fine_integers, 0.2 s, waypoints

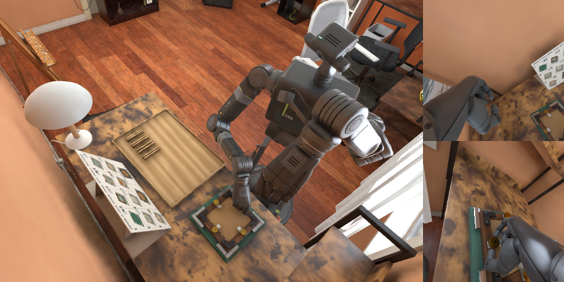R 395 -24 47, 0 1 -100, 76 65 1, 17, tips 17 25 106, 18 68 108, 7 45 63, -10 43 56, -22 42 51. L 581 35 620, 0 0 -100, -97 25 0, 6, tips 17 -32 106, 18 -62 108, 6 -43 74, -10 -41 66, -22 -39 59. Base. Camera 893 35 1145, -53 -27 -81, -56 82 8
39475,-2383,4732,13068,28565,95,1685,1684,2480,10637,1805,6824,10763,671,4507,6263,-1030,4305,5580,-2187,4169,5122,58086,3485,62050,-19237,24811,35,574,1719,-3202,10606,1772,-6213,10841,649,-4338,7433,-968,-4055,6633,-2165,-3865,5928,0,0,0

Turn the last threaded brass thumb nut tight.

39435,-2405,4741,12970,28594,140,1694,1678,2534,10749,1706,6872,10797,671,4443,6898,-1028,4141,6099,-2190,4108,5488,58098,3456,62082,-19297,24701,109,635,1676,-3204,10658,1738,-6178,10831,646,-4342,7447,-980,-4154,6631,-2147,-3858,5927,-12,-24,3
